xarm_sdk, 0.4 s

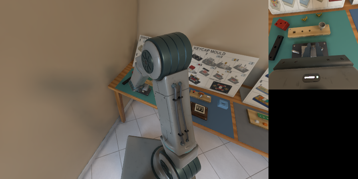R 548 148 47, 65 -25 -72, -36 -93 0, 17. Base. Camera 0 160 634, 64 8 -76, 13 -99 0
arm.set_servo_cartesian([548.0, 148.3, 47.1, 179.8, -44.0, -20.7])
arm.set_gripper_position(128)
base.move(0.0, 0.0, 0.0)

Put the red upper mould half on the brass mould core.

arm.set_servo_cartesian([548.2, 147.5, 57.1, 179.8, -44.0, -20.7])
arm.set_gripper_position(105)
base.move(-0.1, 0.0, 0.0)
